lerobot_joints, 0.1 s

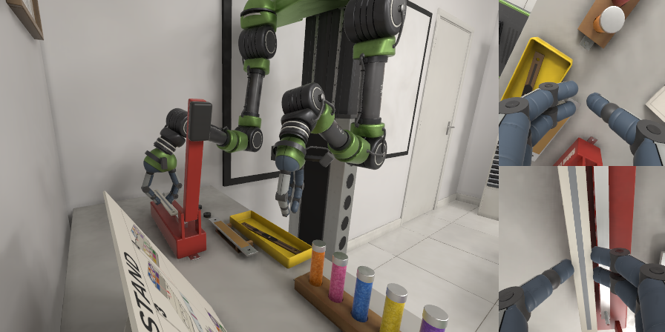R joints -13 3 106 -15 -72 -158, 535 -146 906, 0 0 -100, -99 17 0, 15, tips 0 -16 144, 12 16 146, -12 16 146. L joints -4 -13 133 -16 -83 -159, 414 225 967, 0 0 -100, 94 34 0, 9, tips 0 13 145, 12 -12 146, -12 -13 146. Torso joints 683. Base. Camera 818 529 1176, -67 -71 -23, -73 68 2
{"right_j1.pos": -12.7, "right_j2.pos": 3.2, "right_j3.pos": 106.2, "right_j4.pos": -14.8, "right_j5.pos": -72.2, "right_j6.pos": -157.7, "right_grip.pos": 12, "right_thumb_x.pos": 0.0, "right_thumb_y.pos": -15.6, "right_thumb_z.pos": 144.5, "right_index_x.pos": 11.5, "right_index_y.pos": 16.2, "right_index_z.pos": 145.9, "right_middle_x.pos": -11.5, "right_middle_y.pos": 16.3, "right_middle_z.pos": 146.3, "left_j1.pos": -4.5, "left_j2.pos": -13.0, "left_j3.pos": 133.4, "left_j4.pos": -15.7, "left_j5.pos": -83.1, "left_j6.pos": -158.8, "left_grip.pos": 7, "left_thumb_x.pos": 0.0, "left_thumb_y.pos": 13.5, "left_thumb_z.pos": 145.0, "left_index_x.pos": 11.5, "left_index_y.pos": -12.4, "left_index_z.pos": 146.1, "left_middle_x.pos": -11.5, "left_middle_y.pos": -12.9, "left_middle_z.pos": 146.4, "t1.pos": 682.6, "forward.pos": 0.0, "left.pos": 0.0, "turn_left.pos": 0.0}

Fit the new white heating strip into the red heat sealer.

{"right_j1.pos": -13.7, "right_j2.pos": 1.1, "right_j3.pos": 108.9, "right_j4.pos": -15.4, "right_j5.pos": -73.0, "right_j6.pos": -156.9, "right_grip.pos": 0, "right_thumb_x.pos": 0.0, "right_thumb_y.pos": -2.0, "right_thumb_z.pos": 139.1, "right_index_x.pos": 11.5, "right_index_y.pos": 5.7, "right_index_z.pos": 142.2, "right_middle_x.pos": -11.5, "right_middle_y.pos": 5.0, "right_middle_z.pos": 142.5, "left_j1.pos": -4.5, "left_j2.pos": -13.1, "left_j3.pos": 133.4, "left_j4.pos": -15.7, "left_j5.pos": -83.1, "left_j6.pos": -158.8, "left_grip.pos": 7, "left_thumb_x.pos": 0.0, "left_thumb_y.pos": 13.7, "left_thumb_z.pos": 145.1, "left_index_x.pos": 11.5, "left_index_y.pos": -12.7, "left_index_z.pos": 146.2, "left_middle_x.pos": -11.5, "left_middle_y.pos": -13.2, "left_middle_z.pos": 146.0, "t1.pos": 682.7, "forward.pos": 0.0, "left.pos": 0.0, "turn_left.pos": 0.0}
